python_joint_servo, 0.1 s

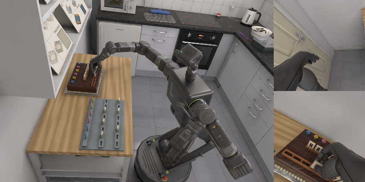R joints 103 72 -83 94 -102 64 -138, 569 -409 112, 8 20 -98, 97 -25 3, 3, tips 15 38 124, 24 56 125, 6 55 125, -10 42 56, -22 42 51. L joints 130 87 -71 119 86 -112 50, 343 431 259, 0 -1 -100, -91 -42 0, 96, tips 15 12 123, 21 -106 124, 4 -106 125, -13 -107 122, -28 -104 102. Torso joints 206. Base. Camera 726 831 999, -30 -71 -64, -95 28 12
right.servo_j([1.793, 1.259, -1.449, 1.637, -1.789, 1.116, -2.404])
right.gripper.move(0.003)
right.move_thumb(0.015, 0.038, 0.124)
right.move_index(0.024, 0.056, 0.125)
right.move_middle(0.006, 0.055, 0.125)
right.move_ring(-0.010, 0.042, 0.056)
right.move_little(-0.022, 0.042, 0.051)
left.servo_j([2.266, 1.510, -1.242, 2.083, 1.493, -1.960, 0.881])
left.gripper.move(0.096)
left.move_thumb(0.015, 0.012, 0.123)
left.move_index(0.021, -0.106, 0.124)
left.move_middle(0.004, -0.106, 0.125)
left.move_ring(-0.013, -0.107, 0.122)
left.move_little(-0.028, -0.104, 0.102)
torso.move(0.206)
base.move(0.000, 0.000, 0.000)

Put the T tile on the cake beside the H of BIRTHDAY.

right.servo_j([1.783, 1.264, -1.452, 1.644, -1.793, 1.104, -2.399])
right.gripper.move(0.000)
right.move_thumb(0.016, 0.052, 0.119)
right.move_index(0.023, 0.050, 0.123)
right.move_middle(0.005, 0.048, 0.122)
right.move_ring(-0.011, 0.042, 0.057)
right.move_little(-0.021, 0.041, 0.052)
